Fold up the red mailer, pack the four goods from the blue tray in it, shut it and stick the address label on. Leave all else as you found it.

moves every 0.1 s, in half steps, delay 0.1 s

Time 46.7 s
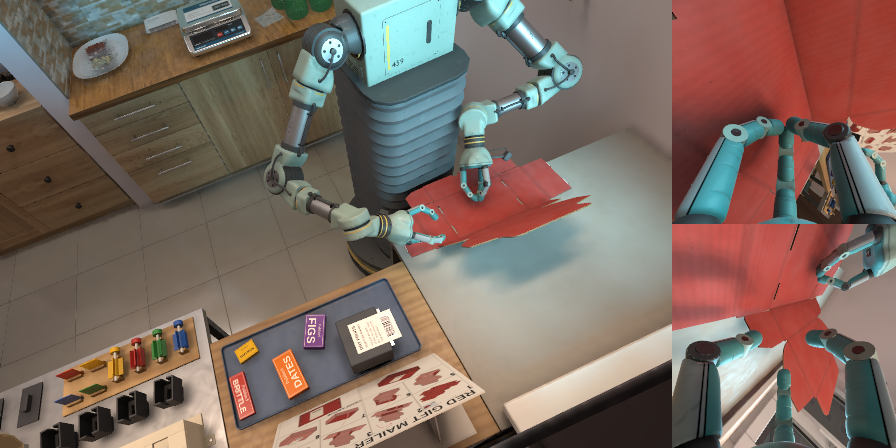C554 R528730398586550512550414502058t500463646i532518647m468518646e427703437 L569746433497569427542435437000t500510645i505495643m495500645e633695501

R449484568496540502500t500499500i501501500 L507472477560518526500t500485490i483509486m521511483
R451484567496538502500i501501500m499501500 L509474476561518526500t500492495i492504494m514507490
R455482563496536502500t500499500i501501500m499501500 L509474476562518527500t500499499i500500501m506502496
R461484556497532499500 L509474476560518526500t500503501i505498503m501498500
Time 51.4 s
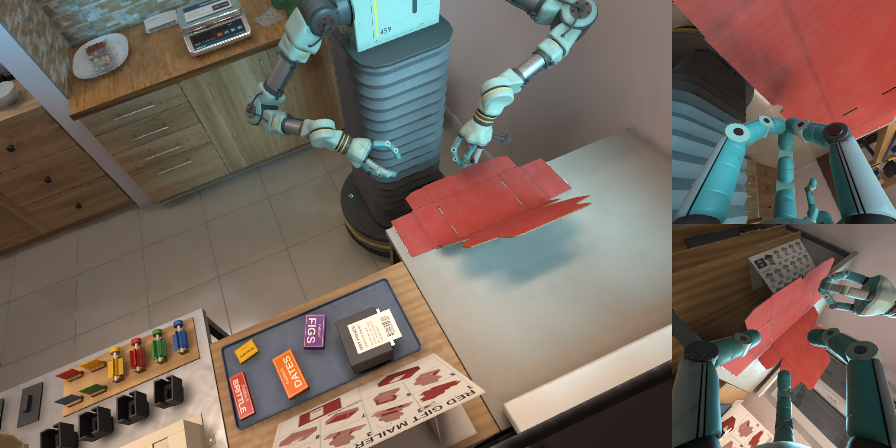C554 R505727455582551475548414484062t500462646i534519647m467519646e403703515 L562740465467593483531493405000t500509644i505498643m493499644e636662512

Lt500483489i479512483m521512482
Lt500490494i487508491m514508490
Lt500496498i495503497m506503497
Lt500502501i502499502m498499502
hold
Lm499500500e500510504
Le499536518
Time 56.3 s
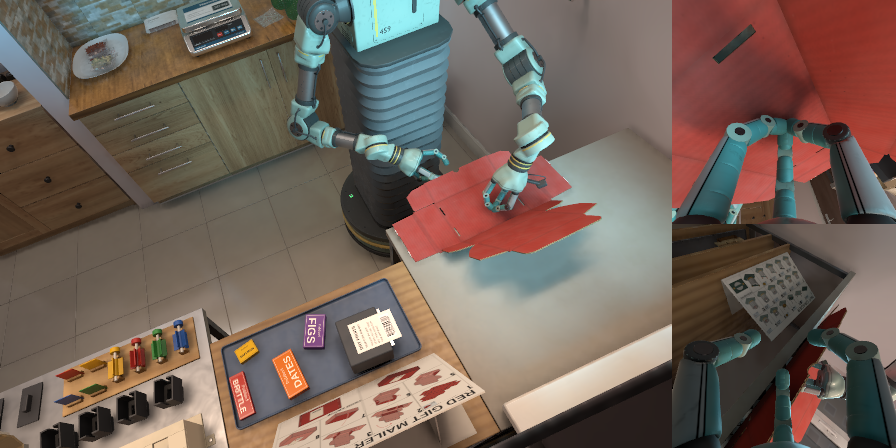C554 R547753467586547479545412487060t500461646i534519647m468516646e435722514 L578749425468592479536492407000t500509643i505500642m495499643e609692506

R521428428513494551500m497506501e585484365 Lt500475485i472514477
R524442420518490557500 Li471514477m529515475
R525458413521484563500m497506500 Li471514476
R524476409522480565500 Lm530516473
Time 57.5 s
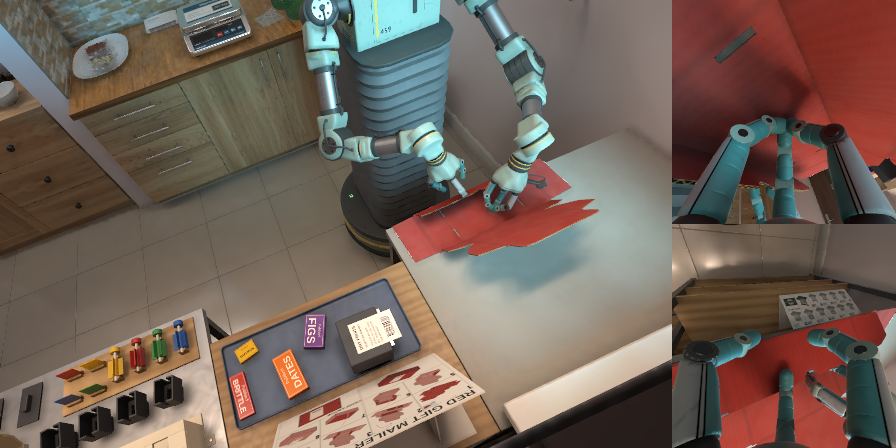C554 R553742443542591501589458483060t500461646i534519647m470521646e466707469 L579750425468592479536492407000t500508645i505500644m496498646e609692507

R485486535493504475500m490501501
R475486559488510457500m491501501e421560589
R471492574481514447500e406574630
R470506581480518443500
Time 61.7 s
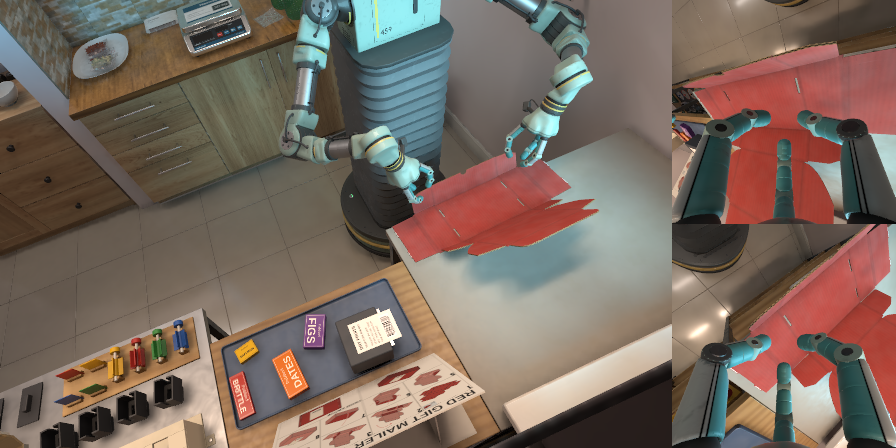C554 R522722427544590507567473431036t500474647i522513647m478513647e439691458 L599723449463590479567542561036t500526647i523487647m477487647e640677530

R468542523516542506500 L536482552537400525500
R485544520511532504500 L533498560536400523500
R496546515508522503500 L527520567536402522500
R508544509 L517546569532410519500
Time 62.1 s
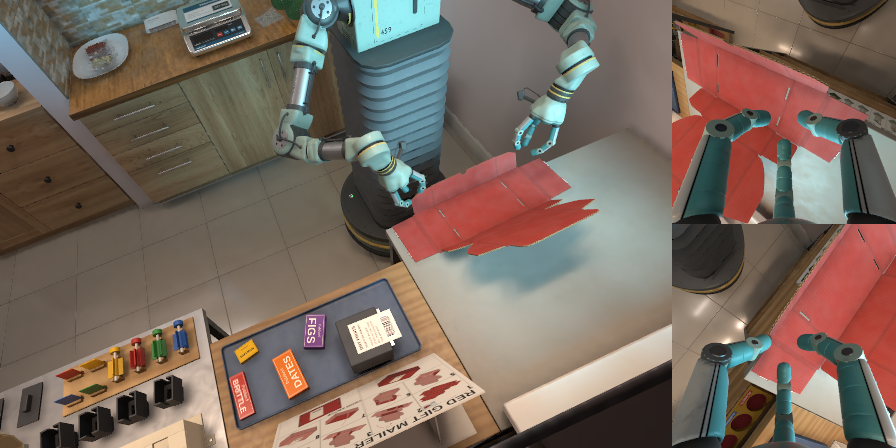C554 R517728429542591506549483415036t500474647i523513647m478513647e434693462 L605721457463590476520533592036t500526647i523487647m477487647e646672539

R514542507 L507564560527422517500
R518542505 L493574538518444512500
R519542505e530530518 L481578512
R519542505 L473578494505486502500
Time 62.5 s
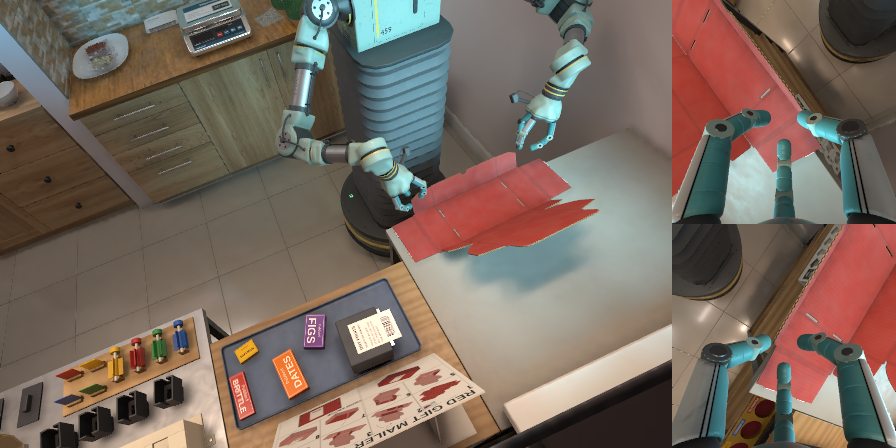C554 R519735430542591506545485412036t500474647i523513647m478513647e436696464 L607729466466590474476518595036t500526647i523487647m477487647e648673549

R517540504 L472576486
R512530503 L477554488
L486530493
hold
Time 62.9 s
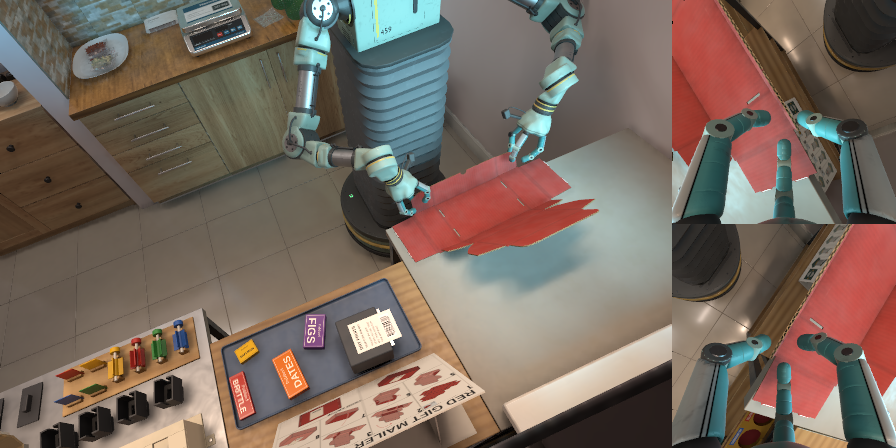C554 R522742430542591506545485412036t500474647i523513647m478513647e440700467 L603741465466591475470515594036t500526647i523487647m477487647e644679547

hold
hold
hold
hold
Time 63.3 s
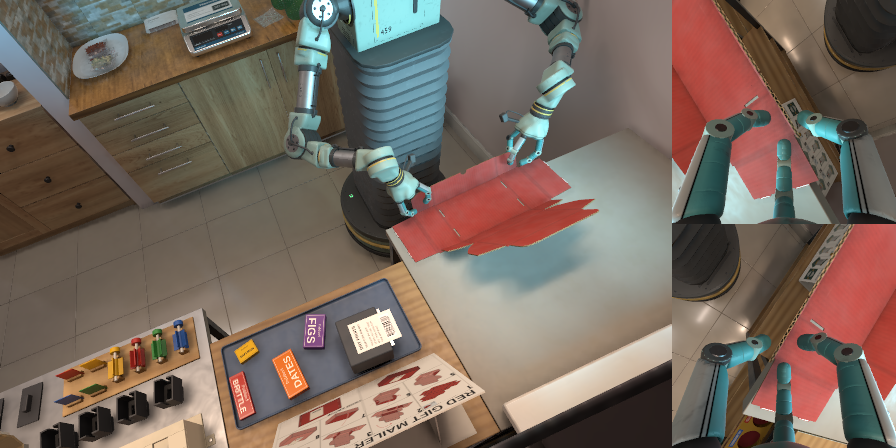C554 R522743431542591506545485412036t500474647i523513647m478513647e440701467 L603743464466591474470515594036t500526647i523487647m477487647e644680546

hold
hold
L498496501
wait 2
Rt500506500i496497500m504498500 L498498501t500495500i495503500m504502500
hold
Rt500506500i496498500m505497500 Lt500495500i495503500m504502500
Rt500506500i495498500m505497500 Lt500495500i495503500m504502500
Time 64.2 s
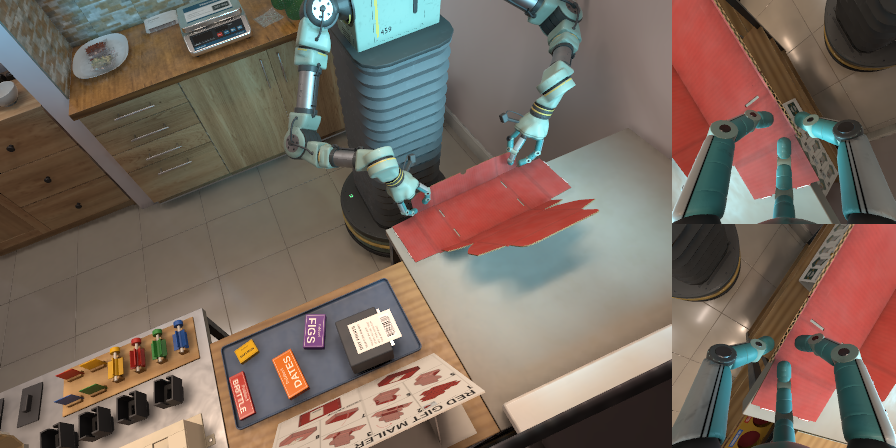C554 R522743431542591506545485412028t500479647i520511647m481511647e440701467 L603743464466591474470515594028t500522647i519489647m480489647e644680546

Rt500506500i495498500m505497500 Lt500495500i495503500m504502500
Rt500506500i495497500m505497500 Lt500495500i495503500m504502500
Rt500506500i495497500m505497500 Lt500495500i495503500m505502500
Rt500506500i495497500m505497500 Lt500495500i495503500m504503500
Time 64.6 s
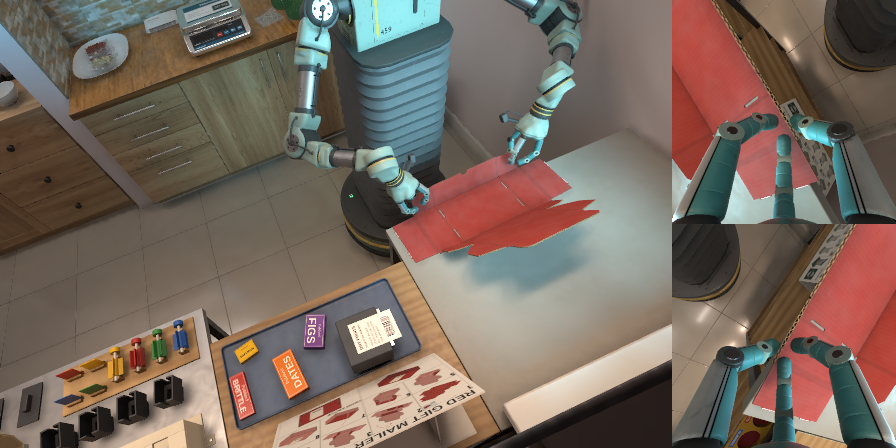C554 R522743431542591506545485412015t500486647i514508647m487508647e440701467 L603743464466591474470515594017t500516647i513492647m484491647e644680546

Rt500506500i495497500m505497500 Lt500495500i495503500m505503500
Rt500501499i495497499m505497499 Lt500495500i494503500m505503500
Ri495497500m506496499 Li494503499m505503500
Ri499499500m506495499 Lt500500499i499501499m505503500
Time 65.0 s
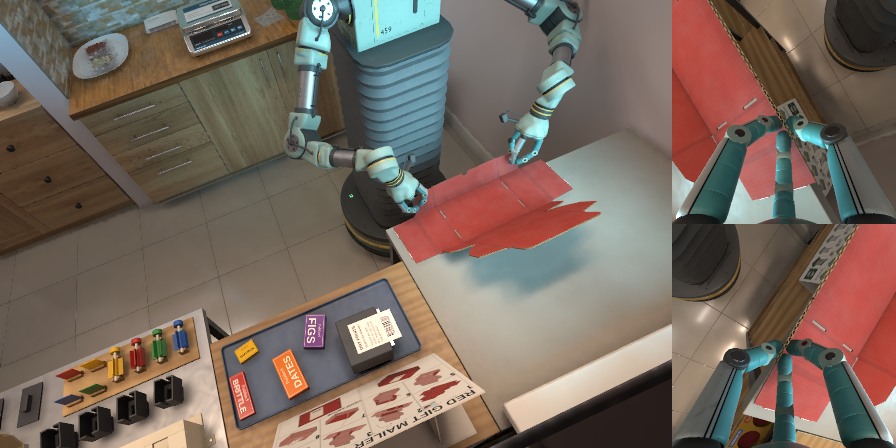C554 R522743431542591506545485412007t500489648i509506647m491507648e440701467 L603743464466591474470515594006t500512647i508495648m489494647e644681546

Rt500507497i495497497m506495496 Lm506504499
Rt500518490i483490487m517489487 Lt500497499i498502499m502502499
Rt500527484i472484476m527483475 Lt500486494i485509491m513508491
Rt500528481i470482472m529481471 Lt500476487i473516480m524514480
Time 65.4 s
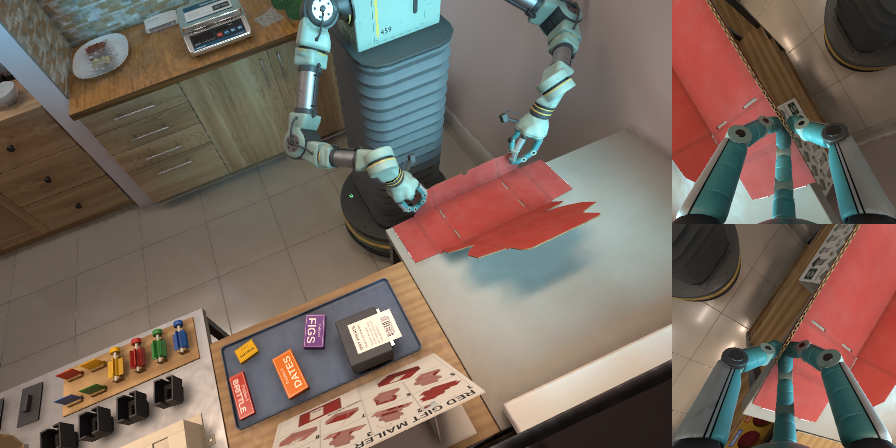C554 R522743431542591506545485412001t500490647i506504646m495505646e440701467 L603743464466591474470515594003t500512647i507495647m493495647e644680546

R496498502t500527482i471482473m529481472 Lt500471481i467520470m531518471
Lt500473481
R500496496496488500500 L500496496497512497500
R507492486488468503500 L503490481493536488500t500474482
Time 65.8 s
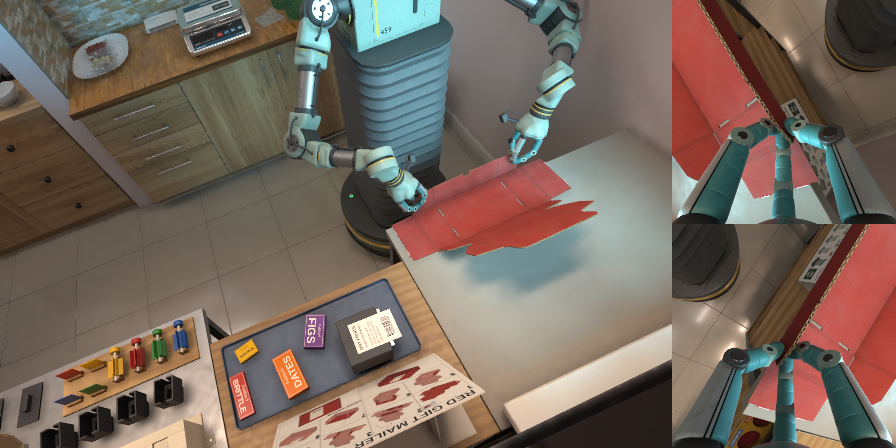C554 R522743431542591505545485412000t500492646i506505645m496505646e440701467 L602743464466591474470516594000t500508646i504495646m494496646e644680546

R518488477478446505500 L503486466487562480500
R527484471472428506500 L499482452482582473500
R535482470467416505500e563480464 L492480447478594470500
R542480471467410504500e570482465 L485480445478600470500e468504420
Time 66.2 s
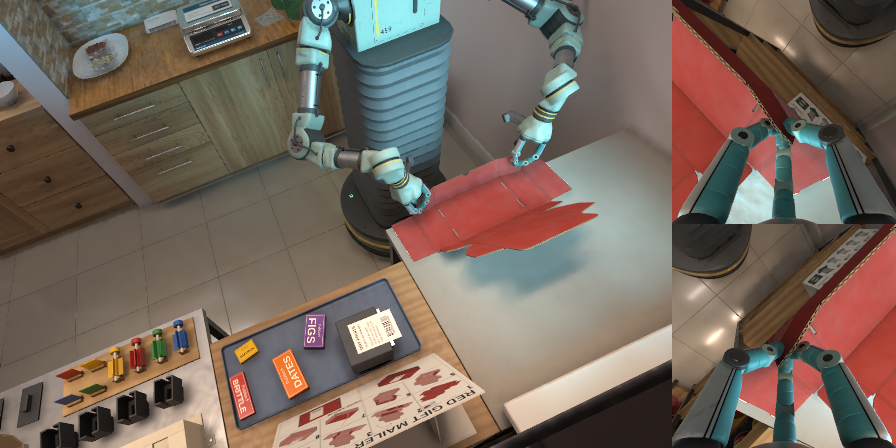C554 R524741427538592507567477430000t500492646i505505645m495505646e444699464 L603741459468592478502524597000t500508646i504495646m494496646e642680541

R547480477469408503500i472482474e573482468 L474480446479604472500
R553482486470406502500e577482471 L467482449480606474500
R554486494473406503500 L458484453481606476500
R555488500473406503500 L452488460480606478500
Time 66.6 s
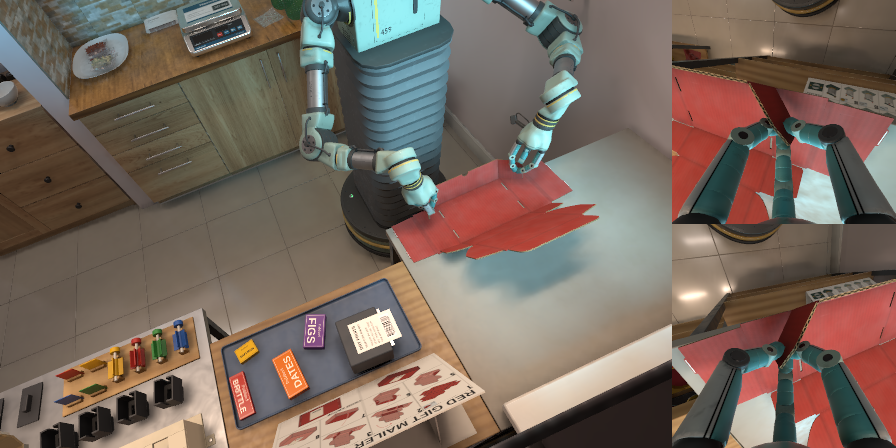C554 R531739423532594508592471474000t500492646i505505645m496505646e454696459 L600739451472595484556530578000t500508646i504495646m494496646e638680529

R553492505474406500500 L446490467479606481500
R553494512475404498500 L444494476478606485500t500475483
R549496518476404495500 L443498484476608491500
R545498524477404493500 L444500492475608493500
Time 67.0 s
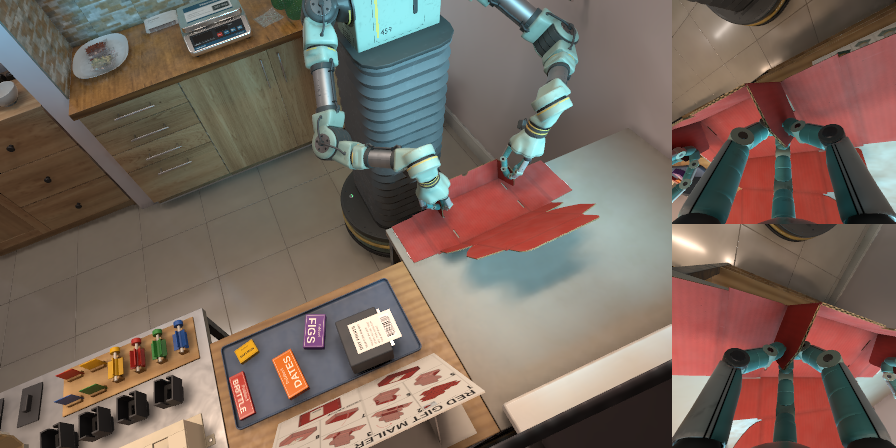C554 R539738423527596510592471526000t500493645i505505645m496506646e464693456 L593738446474596489591528532000t500507645i504495646m494495646e632680520

R541500528480406489500t500524484e547506508 L445504498477608497500
R536502532482404488500 L445506504480608500500
R532504534486408489500 L449508509487606501500
R528506534489412490500 L455508513493602505500i471524470
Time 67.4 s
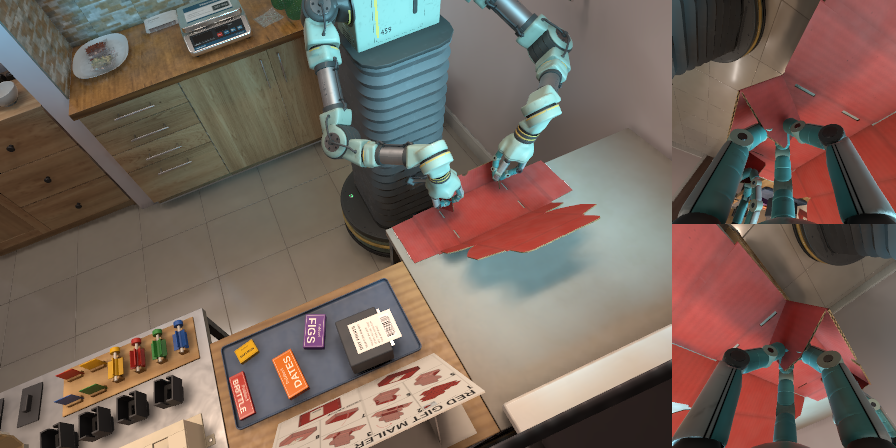C554 R545738428525596513566473570000t500493645i505507645m495506646e471693456 L585739446472596495593526475000t500507645i502492646m493494647e627682515

R510504524i473479473 L464506512m531520470
R483498507499486494500 L476500506501522506500i475528472
R461494495504528498500 L485494500501476506500t500479487i480525478m529517475
R446490486507554501500 L492490497502446504500t500482490i485523484m525514480
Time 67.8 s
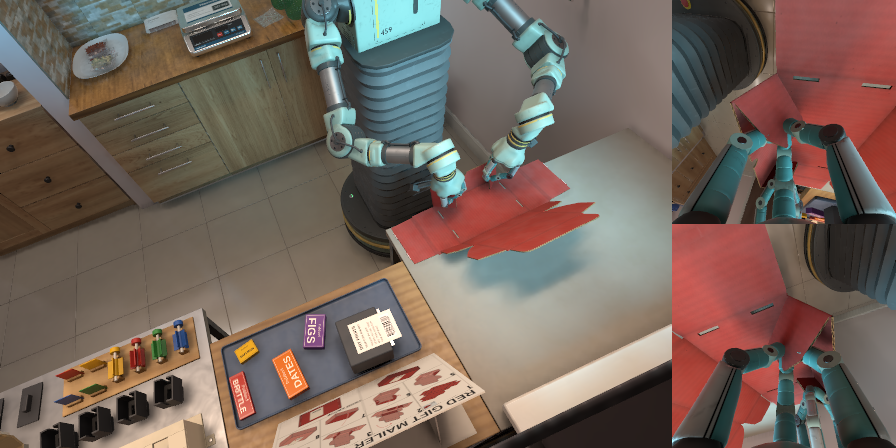C554 R547739430522596517545475586000t500493645i504507645m495507647e474693456 L580740447472596504580526446003t500507645i497488644m492496647e623682510

R441490484510564502500e443506503 L496490495502430504500t500486493i489520488m520511485
R440490482510568502500 L499490494503424501500t500488494i491519490m518510487e508510518
R438494483512568502500 L499490494505422502500t500486493i489519489m519510486e506508515
R437494486512566503500 L499492498508422503500t500485492i487518488m520511485
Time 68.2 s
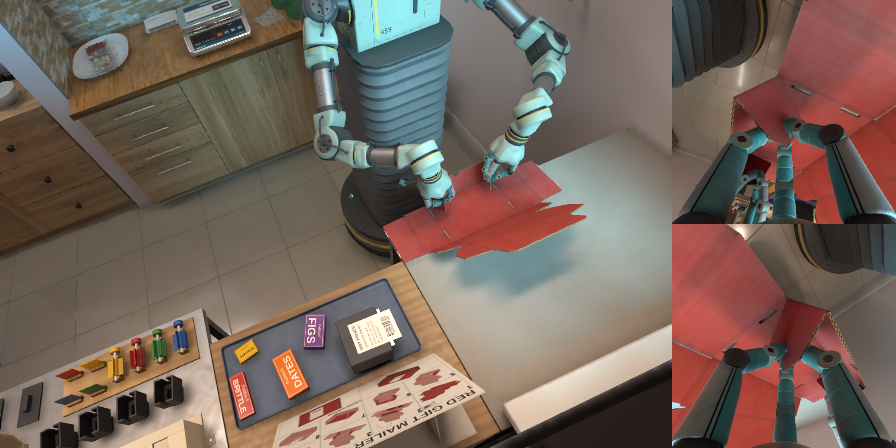C554 R538738428525596512571473565000t500493645i505506645m495506646e465694456 L580739446472596495594526478003t500508646i499489645m492496647e625682513

R436496489514564503500 L499494503511424506500t500484491i486518487m521511484
R435496491514564503500i472481473 L496496506516424506500t500483490i485518486m522511484
R436496493514562503500 L497496508517428508500t500482490i485520485m523512483
R436496493514562503500 L497496508516434506500t500481489i484520484m524512482
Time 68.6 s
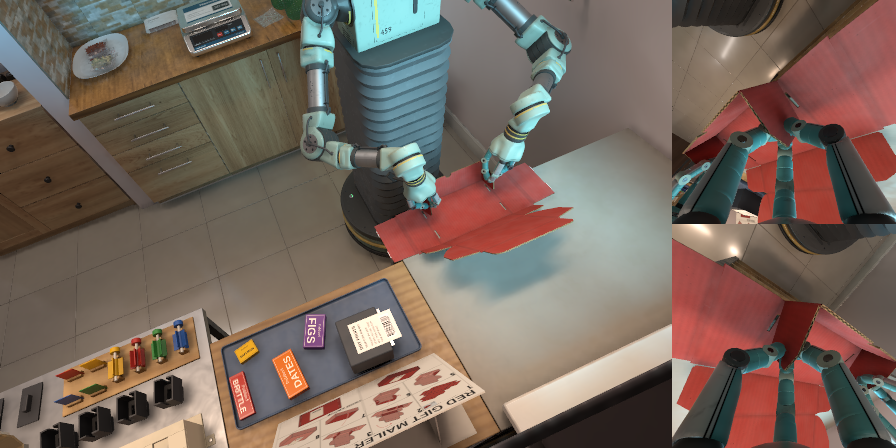C554 R528738425527596510589471535000t500493645i505506645m495506646e455694457 L580738446473596490594528519002t500508646i498490645m492497647e626683515

R447498495513552501500t500513493i484490489m516489488 L499496507511448506500t500490495i491510493m513506492
R466498497509534500500t500501500i499500500m500500501 L498498505508466503500t500499500i500499500m500499500
Rt500499500i501501500m499501500 Lt500501499i501499500m499499500
Rt500498499i502501499m498501499 Lt500502499i503499500m498498500
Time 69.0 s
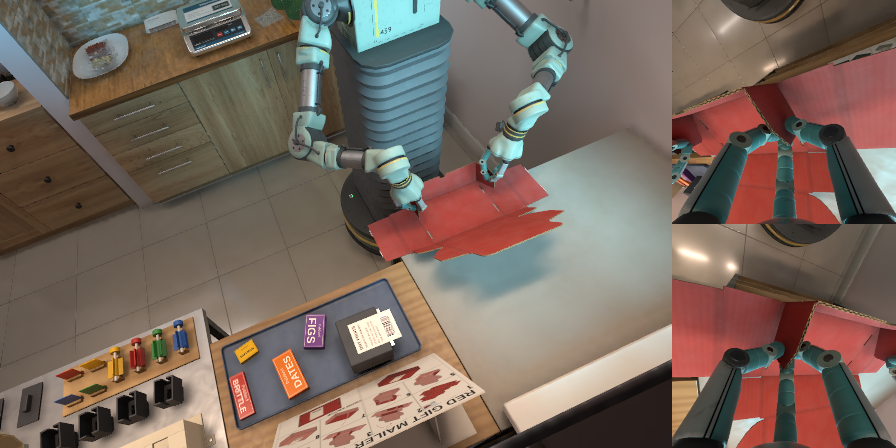C554 R521738424529595509595470510002t500492646i507507647m495508647e446694458 L579738446473596489585529545005t500510647i499488645m491496648e627682516

Rt500497499i502501499m497501499 Lt500503499i503500500m497498500
Rt500492500i506503500m491503500 Lt500507499i510498500m493496499
Rt500490501i507502501m491502500 Lt500509500i511498501m494496499
Lt500505500i512502501
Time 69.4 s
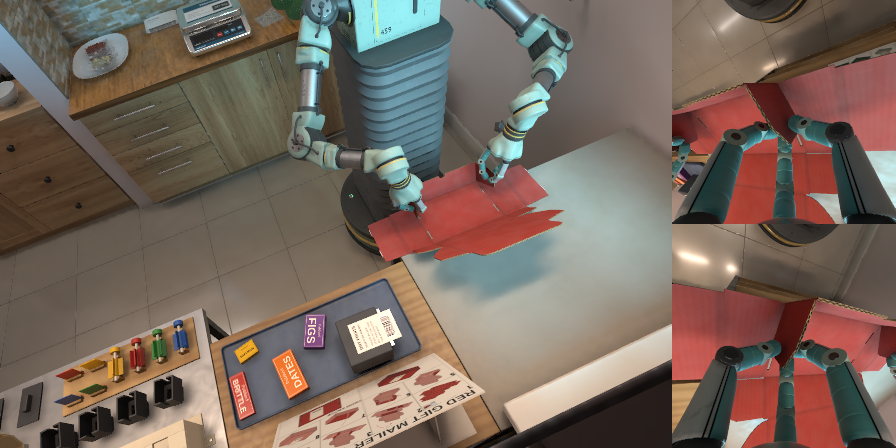C554 R520738424529595509595471508013t500485645i511509646m489510646e446693458 L579738446473596489584529546014t500516646i505487645m486493647e627682515

Ri504500500m496500500 Lt500501501m498498500
Ri502500500 Li505503501
R496482500 L504482505m500499500
R488458498i501500500 L511458506
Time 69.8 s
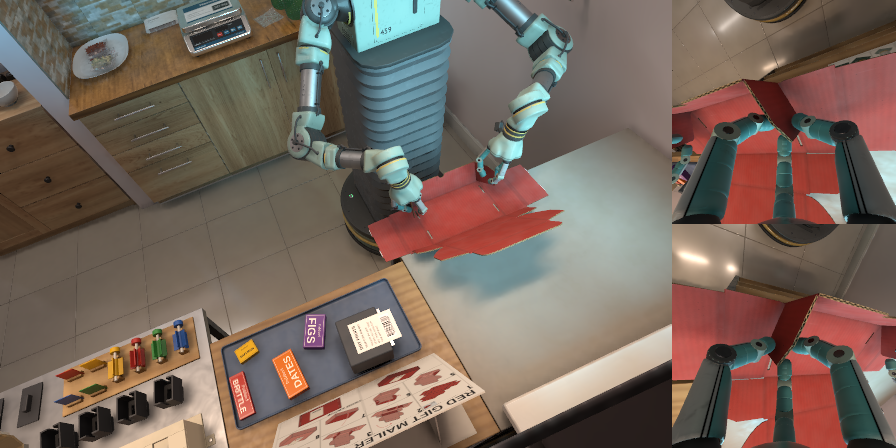C554 R520738424529595509595471508023t500480646i516509646m484510646e446693458 L579738446473596489584529546021t500519647i515490646m483491647e627682515

R481432495e486466478 L517432510i501501500
R473414494e479454472 L523414512
R474420496t500501500e483458475 L520420511
R484444498e489468481 L515444509
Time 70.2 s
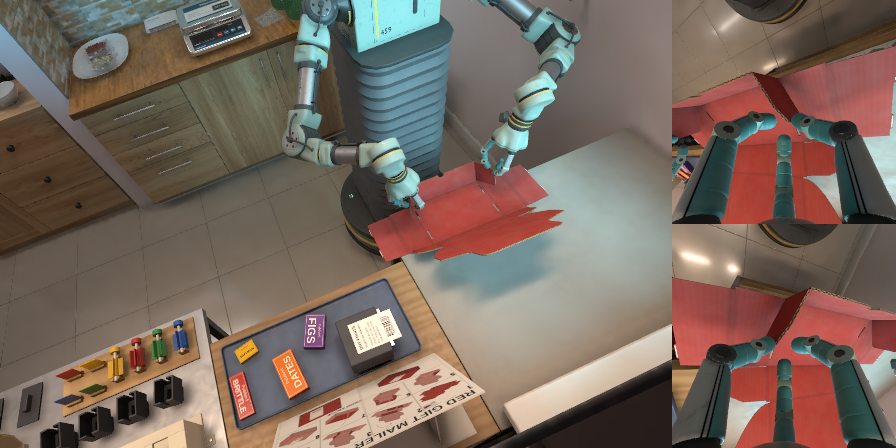C554 R517729423529595509595471508023t500480646i516509646m484510646e443689456 L582729447474596489584528546021t500519647i516491647m484491647e631677516

Re498484490
R496488502
hold
hold
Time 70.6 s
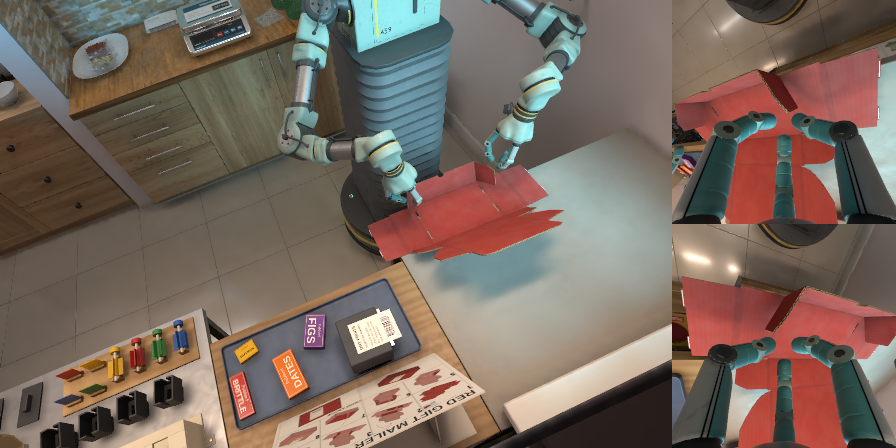C554 R516724423529595509595471508023t500480646i516509646m484510646e441685454 L583724448474596489584528546021t500519647i516491646m484491647e633673516

hold
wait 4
R491492489503510497500t500494500i506504500m494503500 L505494502490524498500t500507500i506496500m494496500
R481486476507520491500 L511492500480548494500
R468484457513534484500 L516490497470574491500m495497500
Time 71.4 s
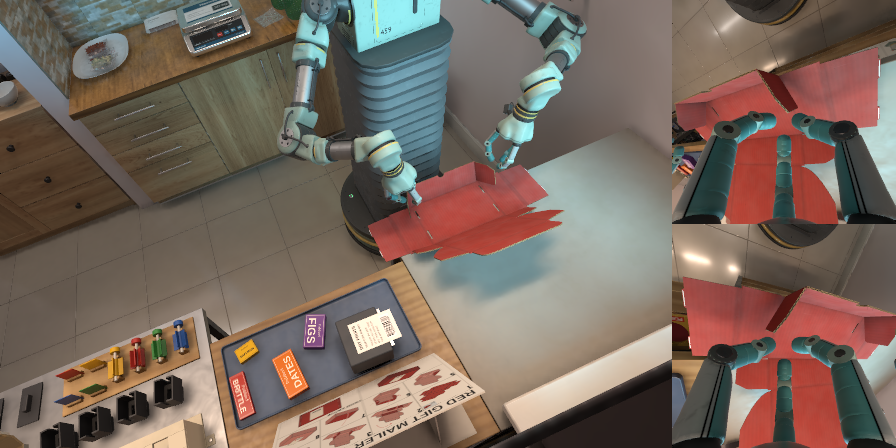C554 R516724423529595509595470507025t500479646i517510646m483511646e441685454 L583724448473596489585529544024t500520647i517490646m483490647e633673516

R463486444517544479500 L518490496463588490500
R464494433523550477500 L520488496460596489500
R469502424525554476500 L522488495459600487500e499524518
R478514420529554476500 L521488493459602487500
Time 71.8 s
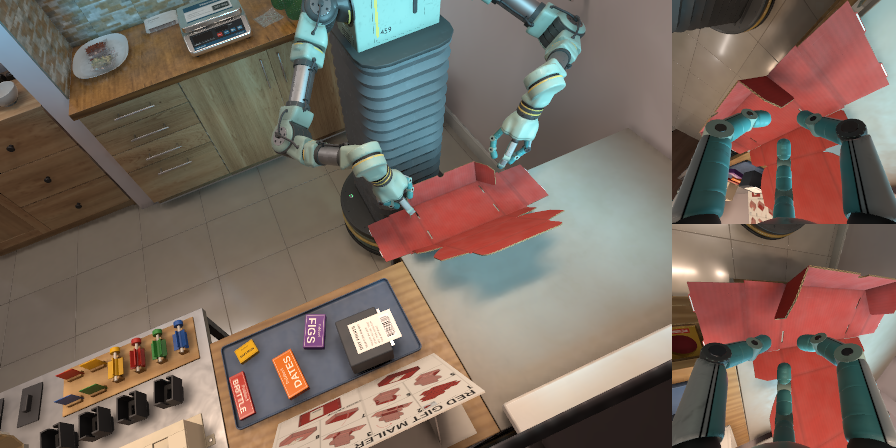C554 R511722415540591509591462485035t500475646i522513646m478513646e436684455 L586722447472595484596528500035t500526647i522487647m478487647e634675519

R486526417532552477500 L523488492459602487500
R491534414532552479500 L523488492458602488500
R494540411532552479500 L526490491458598488500
R498542416531550482500 L543504473458584499500
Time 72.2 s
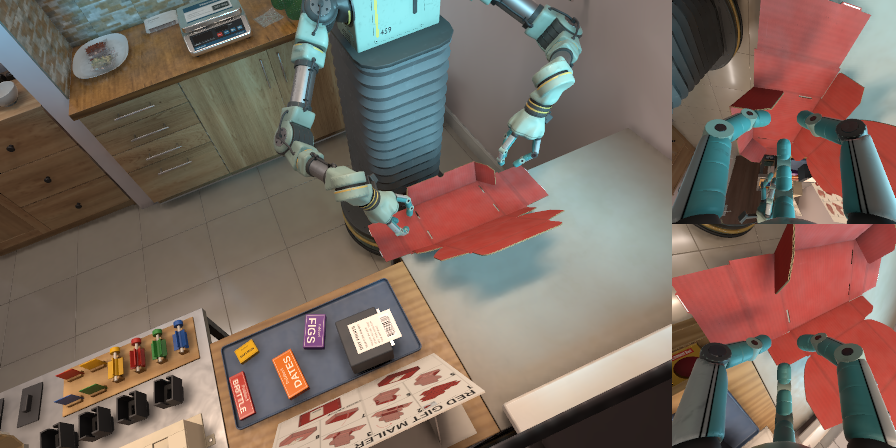C554 R508725402553584511578457454036t500475646i522513646m478513646e439685454 L589721445468593480582517445035t500526647i522487647m478487647e634678522

R500544426530546483500 L561518449464564512500
R507540447522534486500 L575538428477522527500
R515538465516524491500 L583552416493484538500
R522534481508514494500 L578560414504456544500
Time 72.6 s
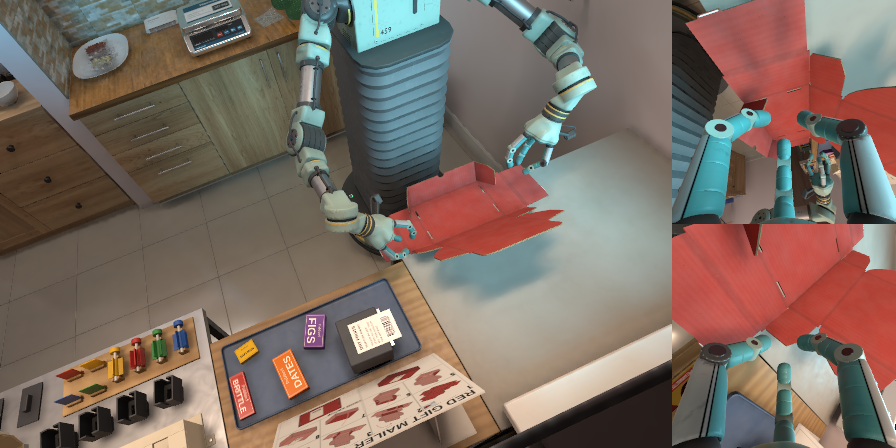C554 R509732389564576510559460430036t500475646i522513646m478513646e448684451 L597723439457587477556505417035t500526647i522487647m478487647e632682522

R526534495 L568566416510446544500
R529534502502504499500 L539568429512452536500
R531534506 L506568443508466523500
R534534507 L475566457
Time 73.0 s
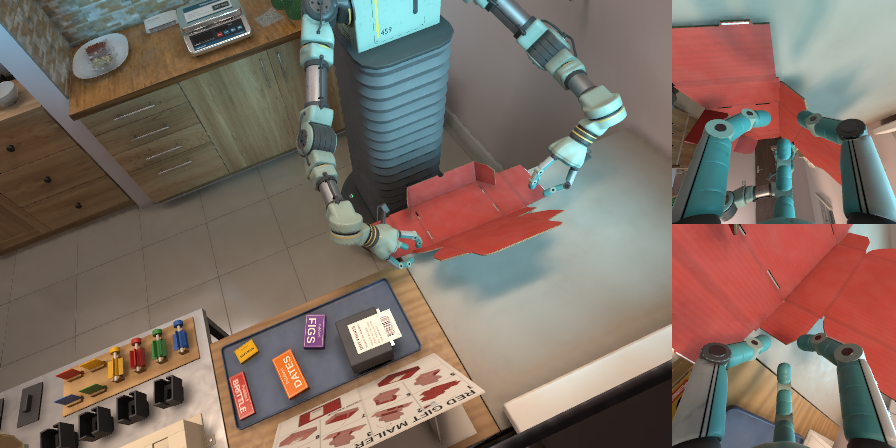C554 R513738387567574509554461425036t500475646i522513646m478513646e455683449 L608732425444576468570523432035t500526647i522487647m478487647e625683513

R534536509 L456566465
R528530510 L458552475
R519518509 L469532485
L485514496
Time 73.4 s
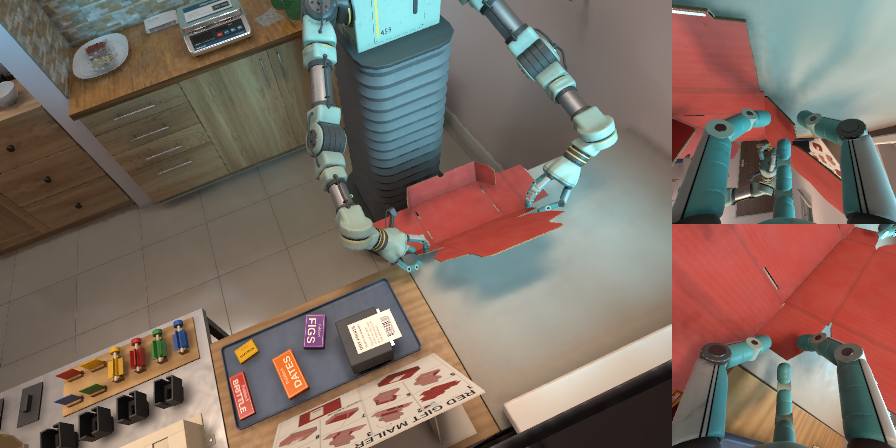C554 R518744387567574510554461425036t500475646i522513646m478513646e462683449 L603743418443574465574528438035t500526647i522487647m478487647e615684505

hold
L498498505500500500500
hold
hold
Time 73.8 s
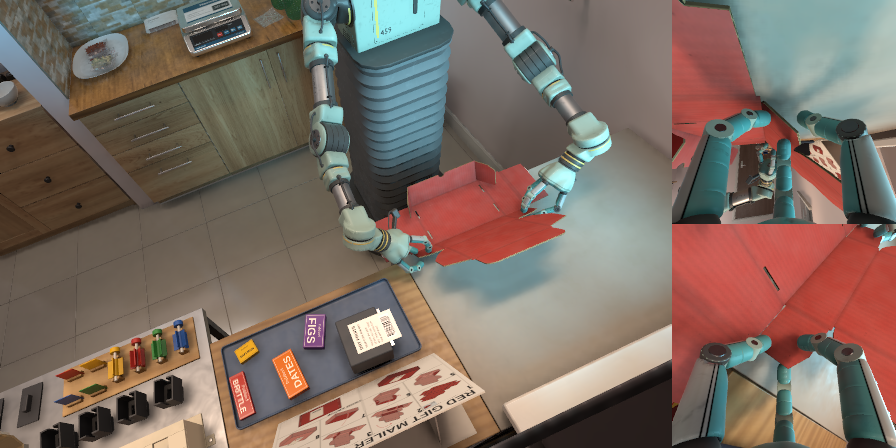C554 R519745387566574509554461425036t500475646i522513646m478513646e463683449 L602745417443574465574528439035t500526647i522487647m478487647e613684503

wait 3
Rt500499501
R500492509 L498494505
hold
hold
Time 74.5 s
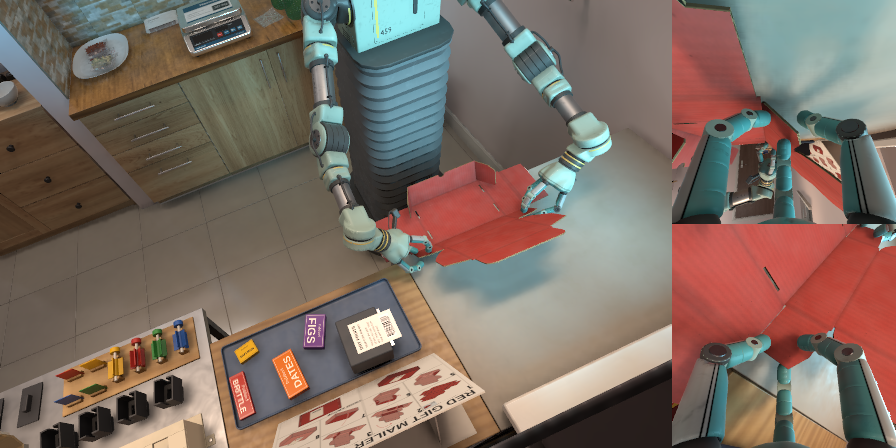C554 R519745387566574509554461425036t500474647i522513646m478513646e463683449 L602745417443574465574528439035t500526647i522487647m478487647e613684503

hold
hold
Rt500503499i499499500m501499500 Lt500498500i499501500m502501500
Rt500506499i496498500m504497500 Lt500495500i496503500m504503500
Lt500495500m504503500
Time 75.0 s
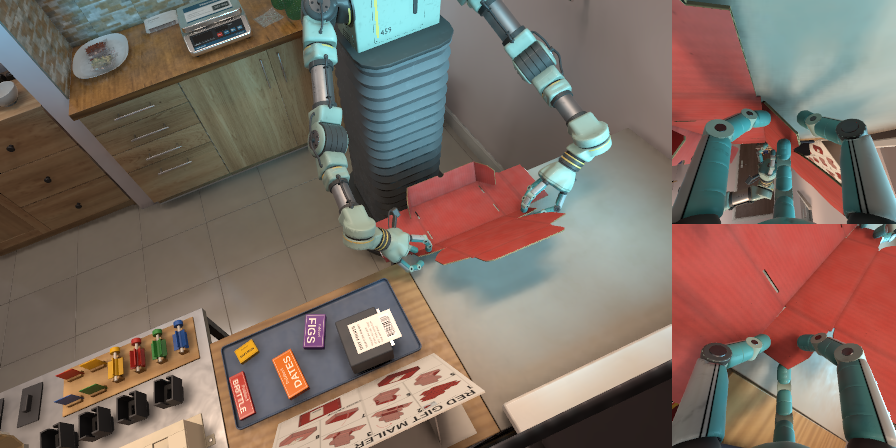C554 R519745388566574509554461425036t500474647i522513646m478513646e462684449 L602745417443574465574528439035t500525647i522487647m478487647e613684503

Rt500505500i496498500m504498500 L498494505t500495500i496503500m505503500
Rt500504500i496497500m504498500 Lt500495500i496503500m505503500
Rt500504500i496497500m504498500 Lt500495500i496502500m505503500
Rt500504500i496497500m504498500 L498496505t500495500i495502500m505503500
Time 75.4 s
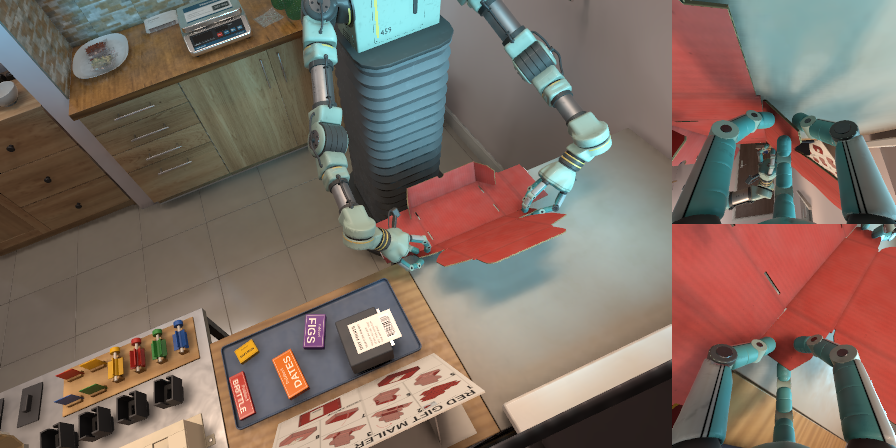C554 R519745388566574509554461425024t500481646i518511646m482510647e462684449 L602745417443574465574528439023t500519647i518490647m483490647e613684503

Rt500504500i496498500m504497500 Lt500500499i495503500m505503500
Rt500504500i496498500m504497500 Lt500501499i495504499m506504499
Rt500504500i496498500m505497500 Li495504499m506505499
Rt500505500i496498500m500500499 Li495504500m506505499
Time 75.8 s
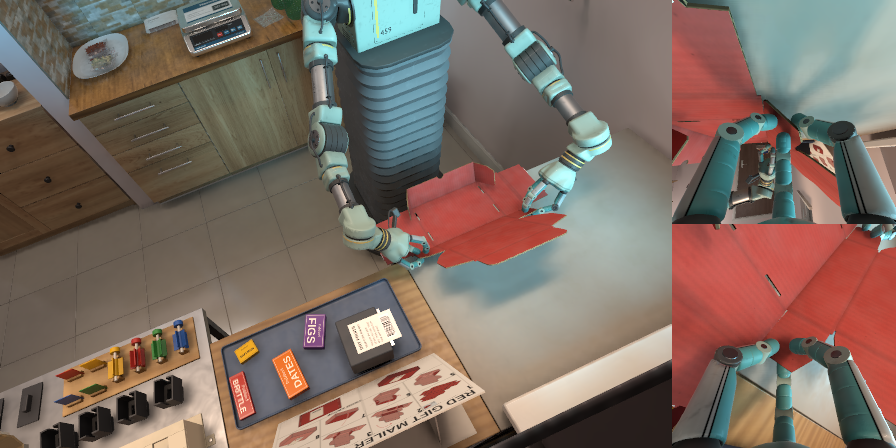C554 R519745388566574509554461425015t500485646i513508647m486508647e462684449 L602745417443574465574528439017t500519647i514491647m487492648e613684503

Rt500505500i496497500m500500499 Li495504500m506505499
Rt500506500i496497500 Li495504500m507505499
Rt500506500i495497500 Li494504499
Rt500506499i495498500 Lt500496499i495504497m505505497
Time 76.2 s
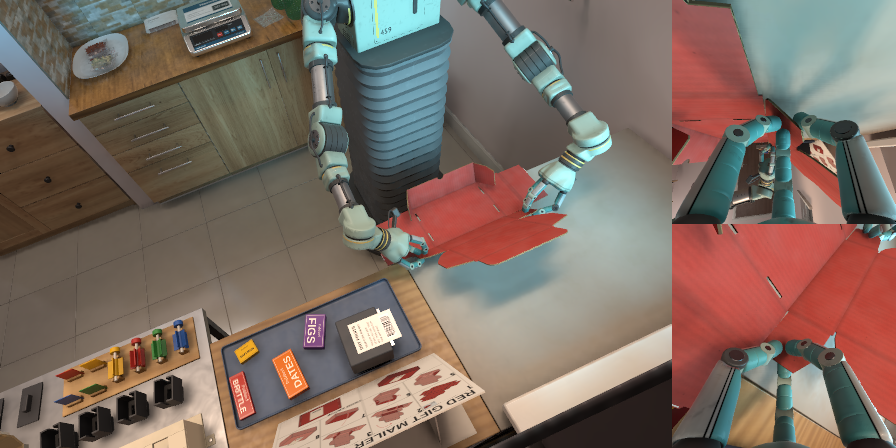C554 R519745388566574509554461425009t500490647i509505647m485509647e463684449 L601745417443574465574528438012t500521647i509493648m492493648e613684503

Rt500508496i492496495m510493495 Lt500485493i483511488m517512487
Rt500517489i480489484m523486485 Lt500475487i473517476m528518475
Rt500524482i470483472m533480474 Lt500471483i469519470m531520469
Rt500524482i470483472m533480473 Lt500475485i471519472
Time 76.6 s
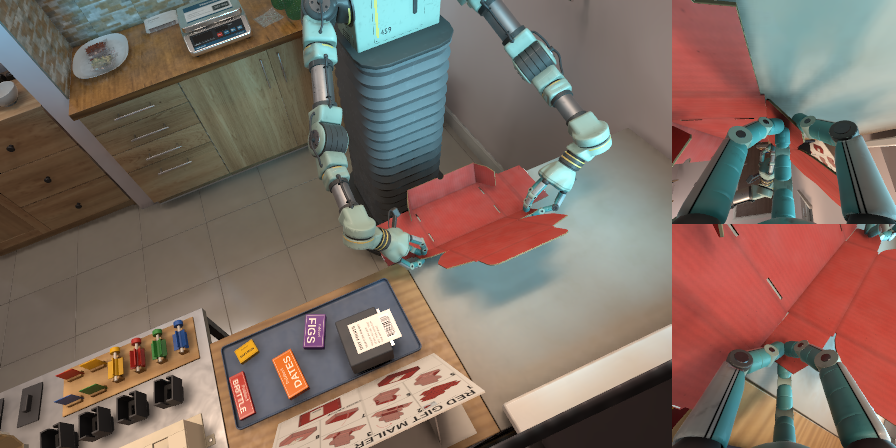C554 R519745388567574509554461425004t500494646i506503646m486509647e463684449 L601744417442574465573528438004t500517646i505495646m495495647e613684503

R497496508498506505500t500524483m533480473 L499500507502492495500m530520471
R497492514497512508500 L493494514506482489500
R496488521495518513500 L487490521508474483500i471518473
R497486528496522515500i469483472 L482484528509470481500
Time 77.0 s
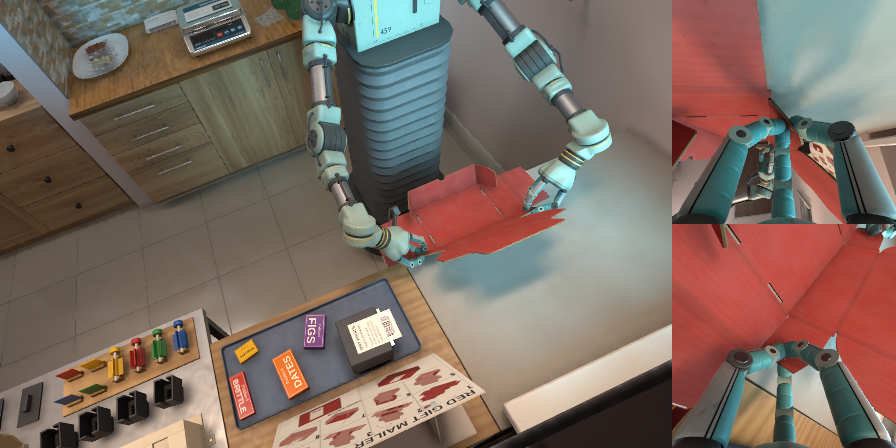C554 R519744388566575508553462424001t500495645i506503646m488508646e460685450 L601743418444575465575528440002t500515645i505496645m496495646e615685505

R496484530494524516500m531481474 L479482531509468481500
R499480542494530522500 L466478537513460479500
R502478556493536529500e442524532 L451476543520450476500
R508472568495546533500e451520528 L436474548524440474500t500479487e504514520
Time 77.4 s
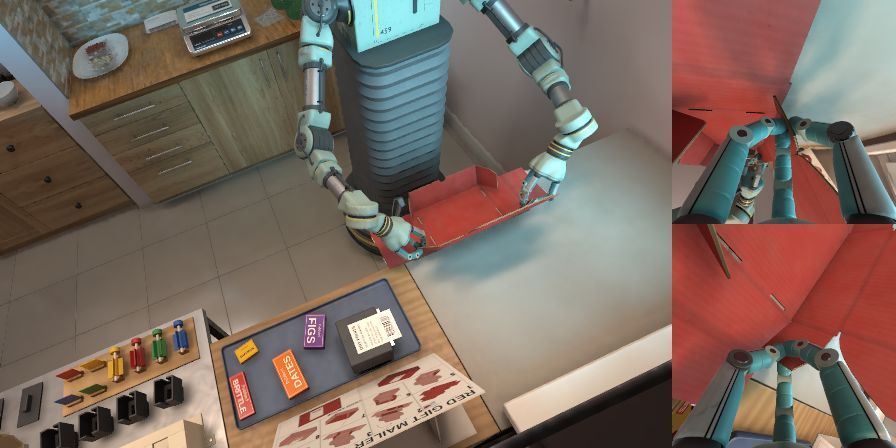C554 R519742392560580499547464419000t500495645i507502646m491506645e450691455 L598741421457582461586523454000t500513644i505498645m496496646e621689515

R516474578501556532500m528483476 L426478545528426479500e477520497
R524480579508566529500 L418484538531416486500t500480488e454522474
R533490571515574524500m528484476 L421492519528404499500e440520456
R540496557521580517500 L427498503523398507500t500481488e433516451
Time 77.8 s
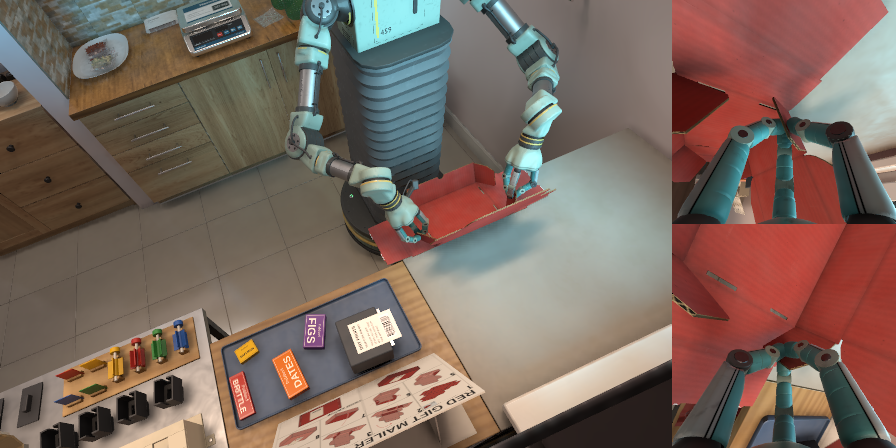C554 R520739402543589485529471409000t500495645i506503646m491505645e444694459 L589738428481591463598517490000t500512643i504498645m495498646e621692517

R545498544523584512500 L434506489517394514500e426518451
R547500534523584507500 L440508482512394519500
R548500525518586501500 L448510475503394523500t500482489
R549500518514586496500 L455510467493394525500
